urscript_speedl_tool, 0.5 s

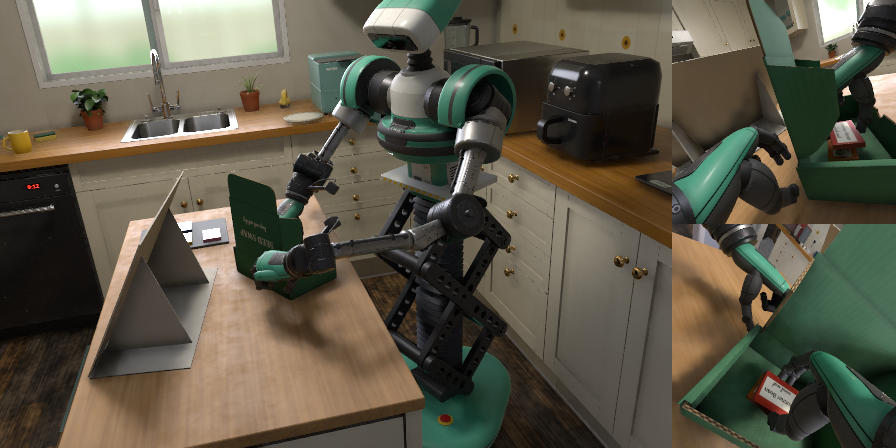R -164 605 1251, 0 100 -1, -73 -1 -68, 45, tips 15 17 125, 24 77 125, 6 77 125, -10 42 56, -22 42 51. L -178 606 1120, -13 88 46, 88 31 -36, 34, tips 15 -22 124, 23 -71 125, 7 -71 125, -10 -40 66, -21 -39 60. Base. Camera 1516, -3 39 92, 100 8 0

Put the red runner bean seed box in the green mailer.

speedl(in_tool([0.000, 0.000, 0.037, 0.00, 0.00, 0.00]), a=5) # right
rq_move(174) # right
set_thumb([0.000, 0.000, 0.000]) # right
set_index([0.000, 0.000, 0.000]) # right
set_middle([0.000, 0.000, 0.000]) # right
set_ring([0.000, 0.000, 0.000]) # right
set_little([0.000, 0.000, 0.000]) # right
speedl(in_tool([0.000, 0.000, 0.000, 0.00, 0.00, 0.00]), a=5) # left
rq_move(165) # left
set_thumb([0.000, 0.000, 0.000]) # left
set_index([0.000, 0.000, 0.000]) # left
set_middle([0.000, 0.000, 0.000]) # left
set_ring([0.000, 0.000, 0.000]) # left
set_little([0.000, 0.000, 0.000]) # left
set_base([0.000, 0.000, 0.000])
